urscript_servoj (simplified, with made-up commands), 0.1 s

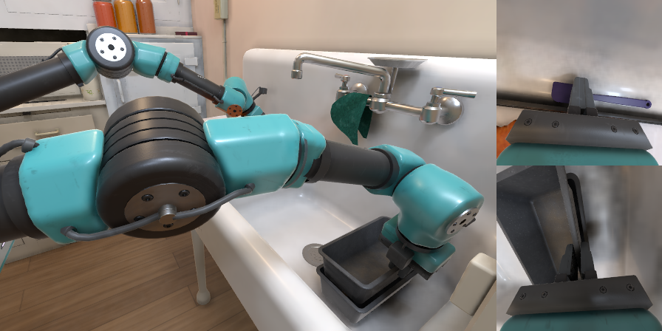R joints 8 72 34 -9 58 -9, 879 -364 819, 26 17 -95, 7 -99 -16, 9. L joints 1 63 58 -50 24 -143, 940 303 901, 64 6 -77, 10 -100 0, 0. Camera 445 -546 1203, 41 80 -44, 89 -45 1
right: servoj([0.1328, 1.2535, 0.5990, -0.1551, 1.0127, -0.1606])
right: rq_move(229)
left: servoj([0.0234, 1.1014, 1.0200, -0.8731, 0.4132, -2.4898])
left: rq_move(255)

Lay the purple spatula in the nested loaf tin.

right: servoj([0.1436, 1.2872, 0.5766, -0.1434, 1.0026, -0.1732])
right: rq_move(255)
left: servoj([0.0216, 1.1057, 1.0200, -0.8830, 0.4109, -2.4771])
left: rq_move(254)
